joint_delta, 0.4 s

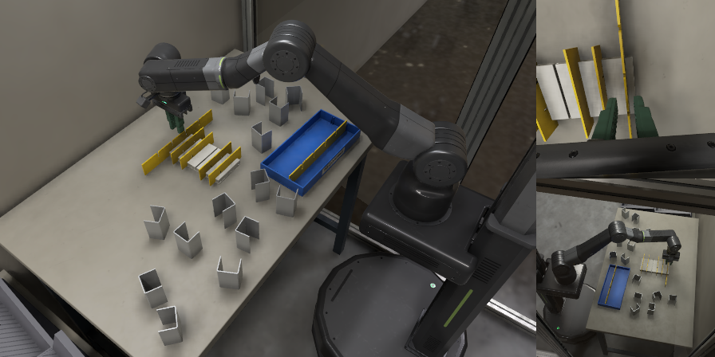R joints -21 66 36 0 78 -68, 753 195 86, 0 0 -100, 100 -2 0, 20. Torso joints 484. Base. Camera -22 839 960, 38 -54 -75, -82 -57 0

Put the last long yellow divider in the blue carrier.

R500506504500486500500 B500500500
